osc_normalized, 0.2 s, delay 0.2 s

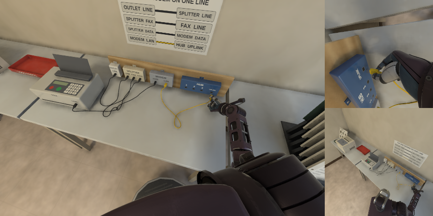R 486 -450 59, 100 8 -3, -2 -13 -99, 0, tips 13 30 104, 13 48 105, 5 37 54, -9 36 48, -18 35 43. Base. Head -19 55. Camera 118 -26 655, 54 -18 -82, -32 -95 0

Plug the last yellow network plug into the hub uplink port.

[0.013, -0.009, -0.003, -0.017, 0.012, 0.000, 1.00, 0.000, 0.000, 0.000, 0.000, 0.000, 0.000, 0.000, 0.000, 0.000, 0.000, 0.000, 0.000, 0.000, 0.000, 0.000, 0.000, 0.000, 0.000, 0.000, 0.000]
